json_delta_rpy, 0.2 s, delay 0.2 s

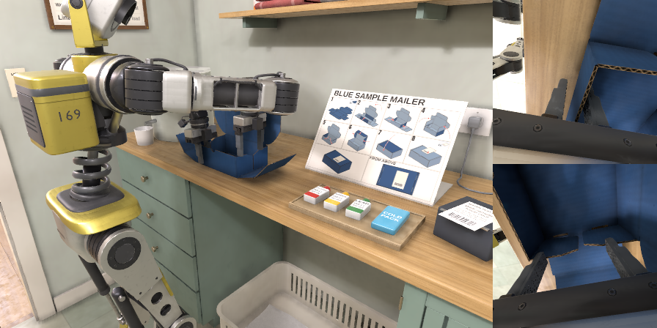R 467 -88 947, -1 0 -100, 100 1 -1, 86. L 397 81 888, 0 -10 -99, 100 0 0, 24. Base. Camera -281 -837 1304, 65 67 -36, 71 -70 -2

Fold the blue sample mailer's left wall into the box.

{"right": {"position": {"x": 0.1, "y": 0.8, "z": 0.1}}, "left": {"position": {"x": 4.5, "y": 19.5, "z": 32.7}, "rotation": {"roll": 0.7, "pitch": -3.1, "yaw": -7.5}}}
